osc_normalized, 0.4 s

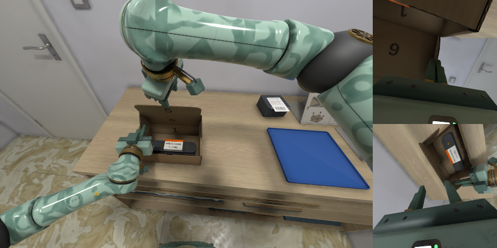R 496 49 319, 45 -1 -89, -82 38 -42, 48. L 517 171 148, 98 0 -18, 0 100 -4, 2. Base. Head 0 48. Camera 164 0 564, 67 0 -74, 0 -100 0

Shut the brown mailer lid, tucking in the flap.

[0.278, 0.332, -0.119, -0.228, 0.077, 0.380, 0.12, 0.000, 0.000, 0.000, 0.000, 0.000, 0.000, 1.00, 0.000, 0.000, 0.000, 0.000, 0.000]
